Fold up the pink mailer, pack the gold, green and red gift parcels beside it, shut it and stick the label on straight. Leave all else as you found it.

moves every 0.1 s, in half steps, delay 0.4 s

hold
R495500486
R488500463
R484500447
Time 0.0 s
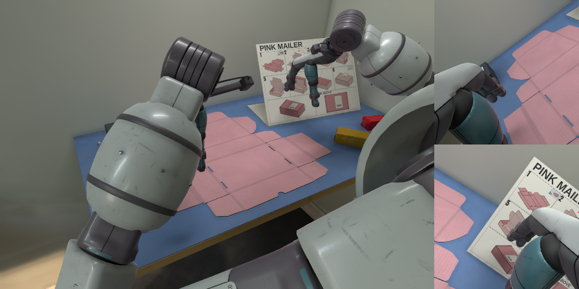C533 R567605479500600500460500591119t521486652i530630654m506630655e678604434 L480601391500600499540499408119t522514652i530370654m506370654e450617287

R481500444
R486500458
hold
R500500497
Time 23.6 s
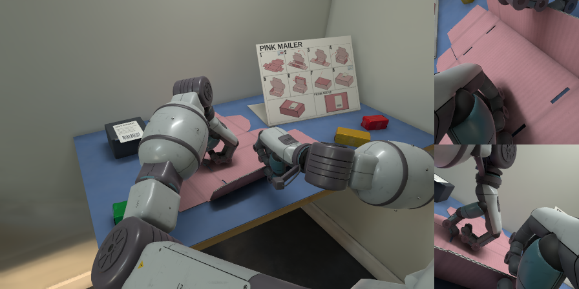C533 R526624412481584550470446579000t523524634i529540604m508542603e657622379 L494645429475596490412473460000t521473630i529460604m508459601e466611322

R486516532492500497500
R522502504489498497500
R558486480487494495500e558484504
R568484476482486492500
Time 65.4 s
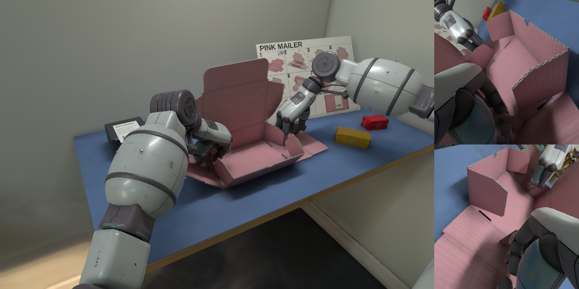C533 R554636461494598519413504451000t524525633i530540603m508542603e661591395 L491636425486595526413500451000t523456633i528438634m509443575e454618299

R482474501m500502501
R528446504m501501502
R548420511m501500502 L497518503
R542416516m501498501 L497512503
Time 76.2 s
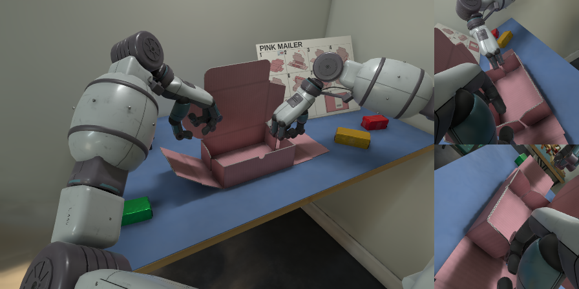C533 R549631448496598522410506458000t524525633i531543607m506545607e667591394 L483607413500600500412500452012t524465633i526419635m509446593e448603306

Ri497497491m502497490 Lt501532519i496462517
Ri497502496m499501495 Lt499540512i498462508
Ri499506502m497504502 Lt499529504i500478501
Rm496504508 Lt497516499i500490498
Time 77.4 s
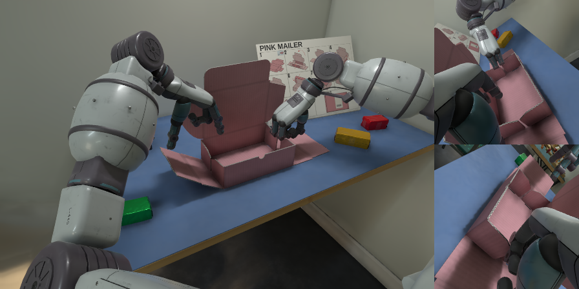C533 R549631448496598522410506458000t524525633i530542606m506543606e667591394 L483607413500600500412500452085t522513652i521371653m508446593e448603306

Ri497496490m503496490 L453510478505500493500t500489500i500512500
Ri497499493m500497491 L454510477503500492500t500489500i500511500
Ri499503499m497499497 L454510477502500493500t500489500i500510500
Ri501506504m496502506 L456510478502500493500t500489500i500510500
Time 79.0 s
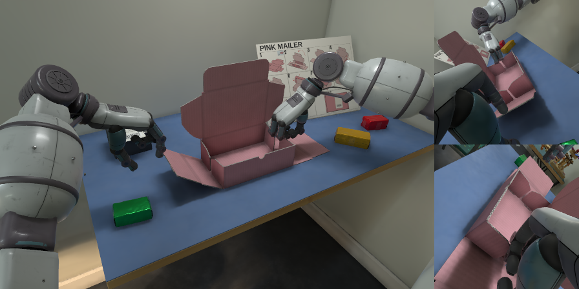C533 R549631448496598522410506457000t524525633i530541608m509546606e667591394 L452612394518598510414520453030t522477653i522408654m509446592e439606282

Ri503505506m497501507 L501528504
Ri504504509m498504511 L501528504
Ri503504510m499504511 L503530506
Ri502505510m501505510 L501526504
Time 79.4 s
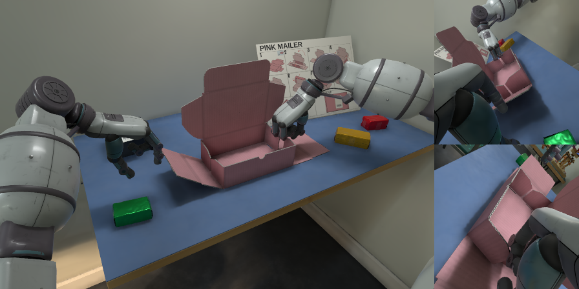C533 R549632448496597522410506457000t524525633i526536595m508539594e667591394 L451617394518598510414521453032t521478653i522406655m509446593e439608280

Ri501505510m503506508 L500516503
Rm502506505
Ri498502504m502505501
Ri498499497m502502496
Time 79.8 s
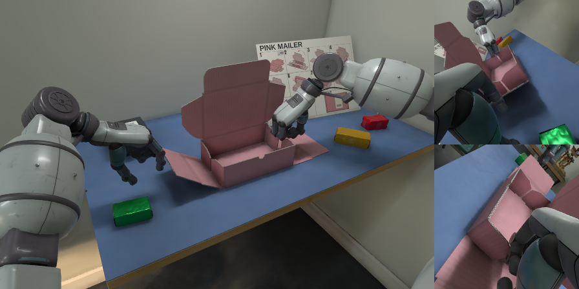C533 R549631448496598522410506458000t524525633i530540604m506540604e667591394 L452623394518598510414521453032t522478653i522406654m509446593e441610279

Ri497497492m502499492
Ri496496490m501495492
Ri497497490m499494496
Ri499499495m497494499
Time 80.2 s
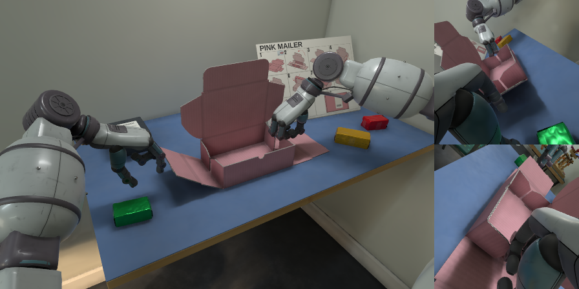C533 R549631448496598522410506457000t524525633i530542609m508546606e667591394 L451623394518598510414521453032t522478653i522406654m509446593e441610279

Ri503502504m497498504
Ri504504510m497503510
Ri503504510m498504511
Ri502505510m500505510
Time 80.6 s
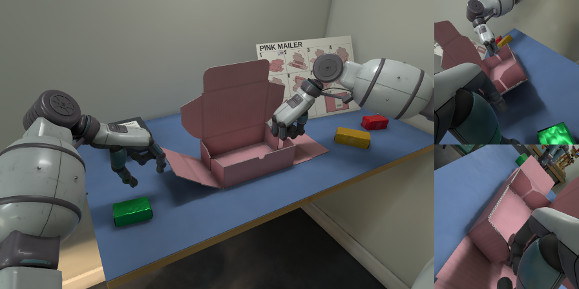C533 R549632448497598522410506457000t524525633i526537595m509540596e667591394 L452623394518598510414521453032t522478653i522406654m509446593e441610279

Ri501505510m503506507
Ri500505510m503507504
R499526501i499504507m502507501 L509500510
Ri498501500m502504499 L527492521
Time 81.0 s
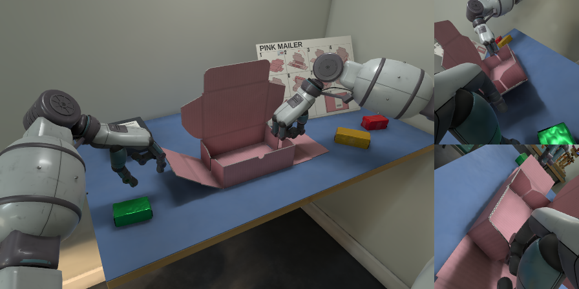C533 R549631448497598522410506458000t524525633i530539603m505539603e667591394 L452623394518598510414521453032t522478653i522406654m509446593e441610279

R503530503i497498493m502501496 L542478529
Ri497496490m501496495 L549464531
Ri497496490m499493498 L554464532
Ri499498494m497493498 L561472534i499494501
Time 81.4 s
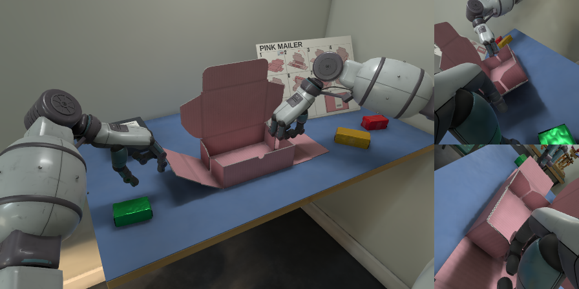C533 R549631448496598522410506457000t524525633i530542610m508546605e667591394 L453623395518598510414521453032t522478653i522406654m509446593e441610279

Ri502501501m497495500 L565480536i499494501
Ri504504510m497500506 L566486537i499495501
Rm498504510 L565494536i499497500
Ri503504510m500505509 L565498536
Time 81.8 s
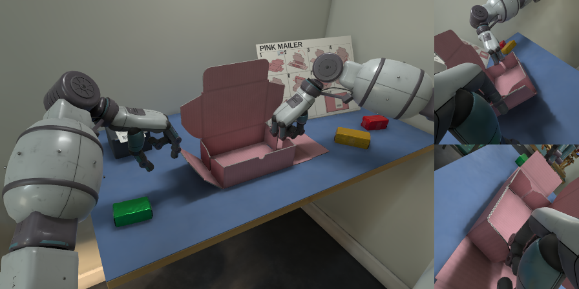C533 R549632448497598522410506457000t524525633i526537596m509540598e667591394 L463615400518598510414521453030t522478653i522409654m509446593e442610285

Ri501505510m503506505 L561502534500500497500
Ri499506510m503507502 L556506532503502494500
Rm502507502 L551512529505500493500
Ri498504502m502507501 L550522528505500493500i499500500
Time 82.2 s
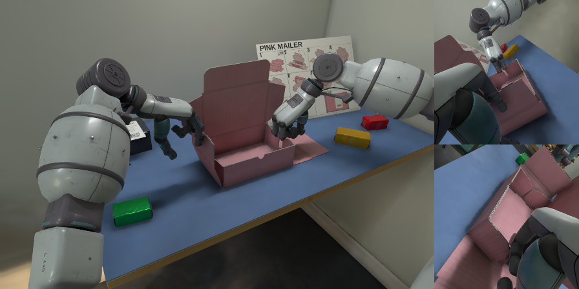C533 R549632448497598522410506458000t524525633i530538601m505538602e667591394 L477611408518598510414520453033t521478653i521404655m509446593e446611293

Ri498500496m502503502 L547530528500500497500i499498500
Ri497498492m501499501 L542536529497500506500
Ri497496490m499494500 L534540526491500517500
Ri498496492m497493498 L526544520487500525500i499497500
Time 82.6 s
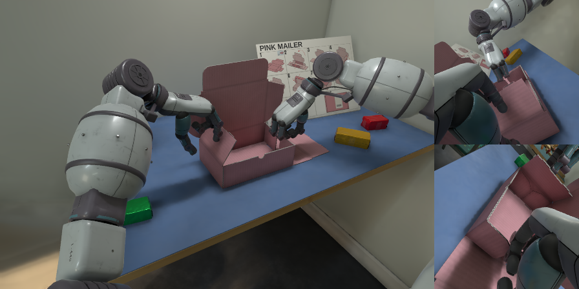C533 R549631448496598522410506457000t524525633i530542609m508545603e667591394 L489612414521597512415524453031t522478653i521407655m509446593e451614299

Ri501497498m497493498 L518546514484500530500
Ri503500506m497496501 L512550511483500532500
Ri503504510m498502507 L508538509486500523500e502480523
Ri503504511m500505508 L504520504494500511500
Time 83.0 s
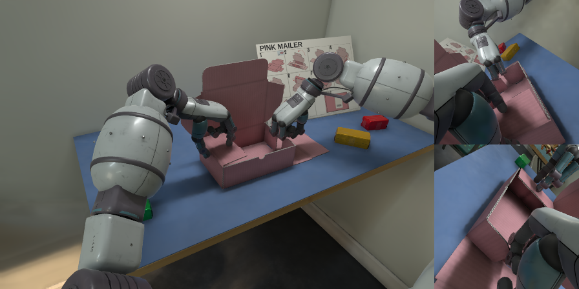C533 R549632448496598522410506457000t524525633i526538596m508540600e667591394 L498621419512599506413514453032t522478653i521405655m509446593e456615306

Ri502505511m503506504 L500506503t500497499i500501500
Ri501506510m503507502 Lt501493499i501505500m500500498
Ri499506507m502507502 Lt501489499i501509499m500501496
Ri498506504m502507502 Lt501486498i502512498
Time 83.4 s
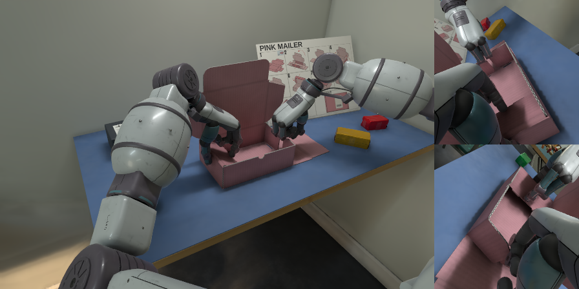C533 R549632448497598522410506458000t524525633i529537600m505537601e667591394 L499627419496600497412495452035t521480654i521404655m509446593e456611310

Ri498504500m501504502 Lt501488499i501509499m500500496
Ri498502497m500500502 Lt500491499i500503500m500500496
Ri498499494m498496502 Lt500494500i499498501m500500496
Ri498497494m497494499 Lt500496500i499496501m500500496
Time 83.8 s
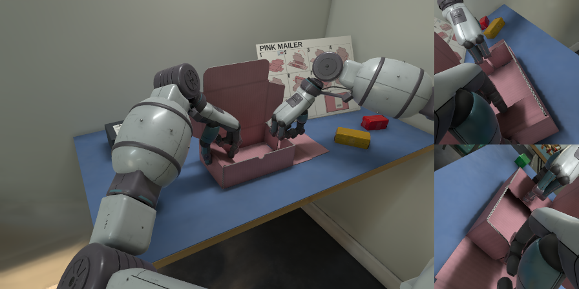C533 R549631448497598521410506458000t524525633i530541607m509545603e667591394 L499627419496600497412495452031t521479653i522408654m509446590e456611310

Ri499495496m497494499 Lt501497500
Ri502495500m497496501 Li500497500m500499499
Ri503499504m499500507 Li500498500m500499502
Ri503504510m501505510 Lt500497500i500498500m500500503
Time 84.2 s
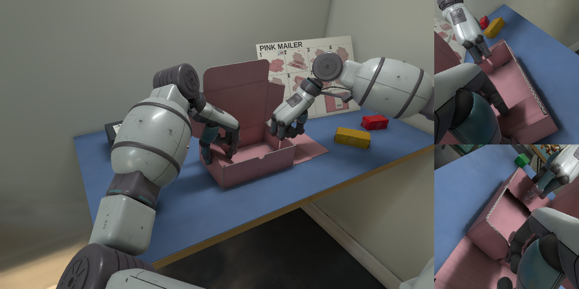C533 R549631448497598522410506458000t524525633i527541601m509543601e667591394 L498627419496600497412495452029t521478653i522411654m509446585e456611310

Ri502505511m503506507 Lm500500504
Ri501505510m503507504 Lm500500503
Ri499506507m502507502 Li500499500m500500503
Ri498507504m502507502 Lt501497499
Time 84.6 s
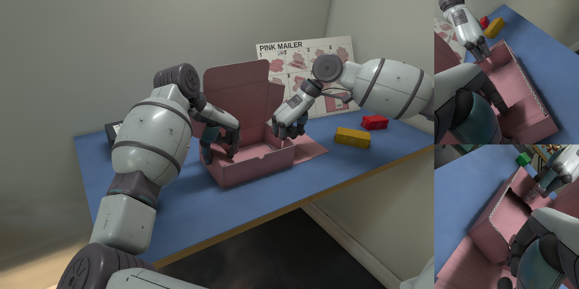C533 R549632448497598522410507458000t524525633i529536598m505537600e667591394 L499627419496600497412495452032t521479654i522407655m509445585e456611310

Ri498506501m501506504 Lm500500502
Ri498503498m499504506
Ri498500496m497501507 Lt501495500
Ri499497496m497498504 Lt501493500i500502500m500500499
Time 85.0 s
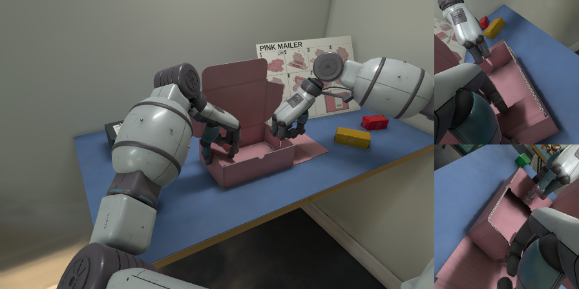C533 R549631448497598522410506458000t524525633i530540607m509543601e667591394 L499627419496600497412495452033t521480654i522406655m509446589e456611310

Ri501494497m497496502 Li500503500m500500497
Ri502495500m498495501 Lm500500496
Ri503497502m500496502 Lt500495499i500501500
Ri503502507m502500504 Lt500496500
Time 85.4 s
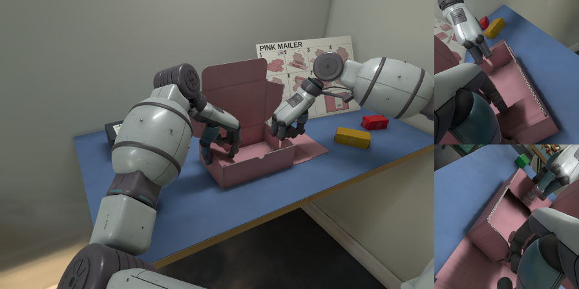C533 R549631448496598522410506458000t524525633i527541600m507544603e667591394 L499627419496600498412495452033t521479653i522406654m509446590e456611310

Ri502505510m503504506 Li500499500
Ri500505509m503506505 Lt501496500m500500502
Ri498506507m502507503 Lt501496499
Ri498507504m501507502 Lt501497499m500500503
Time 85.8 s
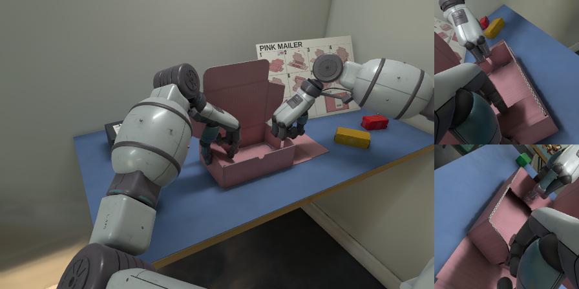C533 R549632448497597522410507458000t524525633i530535599m506537600e667591394 L499627419496600497412495452033t521479653i521407655m509446586e456611310

Ri498507502m499507502
Ri498506500m498505505 Lt500496500
Ri498502499m497502507 Lt500494500i500502500
Ri499499499m497499505 Lt500492500i500503500m500500498
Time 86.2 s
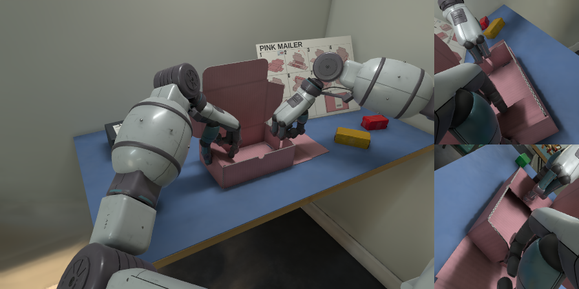C533 R549631448497598522410506458000t524525633i530539605m510542601e667591394 L499627419496600498412495452033t521480653i521406655m509446588e456611310

Ri501495500m498496502 Lt500493500m500500497
Ri502494499m499494500 Lt500495500i500502500m500500497
Ri502495499m502494499 Lt501496499i500501500
Ri503498503m503497501 Lt501495499m500500501
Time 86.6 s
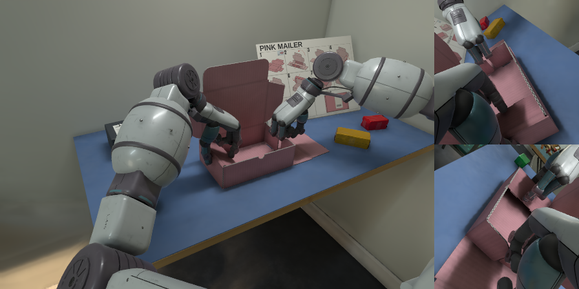C533 R549631448496598522410506458000t524525633i527543602m507545603e667591394 L499627419496600498412495452033t521479654i521406655m509446589e456611310

Ri502502507m503502504 L500508503497500506500t501486498i501510499m500500501
Ri501505509m503506506 L497512503494500511500t502475495i503520496m500500499
Ri499506506m502507503 L497516503492500512500t503467492i504528493m500500496
Ri498507503m500507502 L500518503492500512500i503520494
